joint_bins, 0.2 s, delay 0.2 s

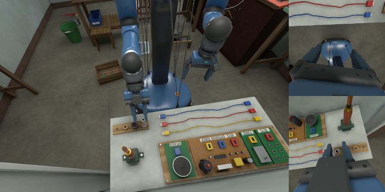R joints 0 -6 109 1 -64 -1, 541 -212 130, 64 1 -77, 2 -100 0, 34. L joints -25 -5 120 4 -109 -165, 378 62 146, 7 -11 -99, -20 -98 9, 94. Torso joints 726. Base. Camera 750 -183 637, -52 0 -85, 10 99 -7

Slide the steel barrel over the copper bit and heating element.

128 128 128 128 128 128 92 128 128 128 128 128 128 255 128 128 128 128
